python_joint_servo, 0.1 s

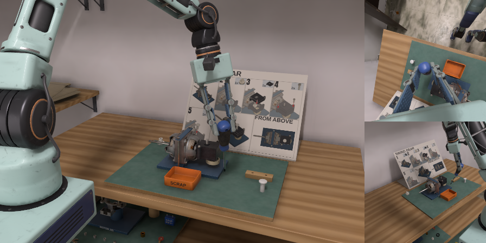R joints -7 30 -47 102 7 54 114, 423 -298 205, -11 -26 -96, -47 87 -18, 32. Torso joints 400. Base. Camera -453 -464 533, 90 29 -34, 30 -95 0
arm.servo_j([-0.130, 0.521, -0.816, 1.773, 0.121, 0.936, 1.997])
arm.gripper.move(0.032)
torso.move(0.400)
base.move(0.000, 0.000, 0.000)

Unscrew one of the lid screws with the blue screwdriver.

arm.servo_j([-0.156, 0.660, -0.808, 1.585, 0.031, 1.172, 1.996])
arm.gripper.move(0.001)
